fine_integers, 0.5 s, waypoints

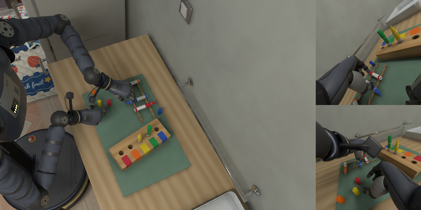R 393 92 98, 22 67 -70, 95 -32 -1, 16, tips 15 25 125, 15 69 126, 7 44 74, -10 40 66, -21 40 59. L 534 115 103, 33 -2 -94, -89 31 -32, 17, tips 15 -25 124, 15 -69 126, 7 -43 74, -10 -40 66, -22 -39 59. Base. Camera 491 -528 1302, 13 45 -88, 99 -12 9
39293,9192,9846,-20674,-14842,-8557,1624,1481,2498,12463,1481,6869,12551,658,4376,7374,-959,3998,6614,-2099,3959,5927,53400,11469,10314,-16749,23253,-3049,1650,1523,-2465,12430,1473,-6911,12566,662,-4320,7401,-981,-4036,6555,-2154,-3913,5943,0,0,0

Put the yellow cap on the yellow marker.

37981,12396,8171,-20983,-14593,-8749,1546,1469,2510,12462,1463,6841,12548,570,4358,7306,-964,3997,6589,-2077,3956,5924,52715,19081,9361,-9325,24011,-235,1661,1455,-2516,12427,1463,-6876,12560,653,-4336,7340,-985,-4028,6559,-2129,-3917,5948,-5,0,3
